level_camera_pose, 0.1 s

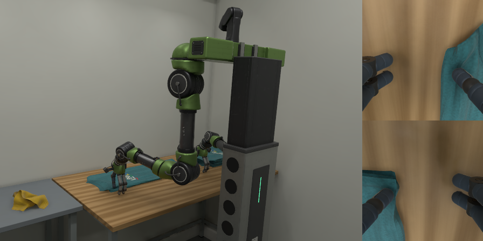R 156 618 1908, -3 100 2, 73 4 -68, 69, tips 0 -43 146, 12 42 147, -12 42 147. L -298 617 1499, -2 100 3, -60 -4 80, 69, tips 0 44 145, 12 -42 147, -12 -43 147. Base. Camera 1449, 1 16 99, 100 -5 0
R539654727497600502573504432069t500500500i500500500m500500500 L426654625498600503440496580069t500500500i500500500m500500500 B500500500

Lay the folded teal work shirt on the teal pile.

R539651727497600502574504433074t500498500i500503500m500502500 L426650625498600503441497581074t500503500i500497500m500497500
